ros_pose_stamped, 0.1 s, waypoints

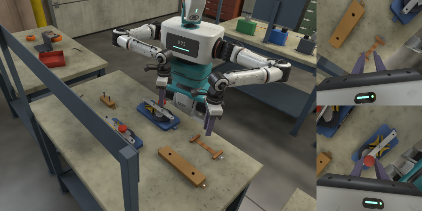R 387 47 118, 0 0 -100, -91 -43 0, 40. L 450 339 128, 0 0 -100, -80 -61 0, 32. Base. Camera 1233 588 862, -66 -44 -61, -58 82 3
right_pose: {position: {x: 0.3867, y: 0.0470, z: 0.1179}, orientation: {x: 0.844, y: -0.536, z: 0.001, w: 0.001}}
right_gripper: {position: 0.0399}
left_pose: {position: {x: 0.4495, y: 0.3392, z: 0.1279}, orientation: {x: -0.896, y: 0.444, z: 0.000, w: 0.001}}
left_gripper: {position: 0.0319}
base: {forward: 0.0000, left: 0.0000, turn_left: 0.000}

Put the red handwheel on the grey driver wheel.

right_pose: {position: {x: 0.3852, y: 0.0510, z: 0.1117}, orientation: {x: 0.854, y: -0.521, z: 0.001, w: 0.001}}
right_gripper: {position: 0.0012}
left_pose: {position: {x: 0.4496, y: 0.3390, z: 0.1280}, orientation: {x: -0.896, y: 0.444, z: 0.000, w: 0.000}}
left_gripper: {position: 0.0315}
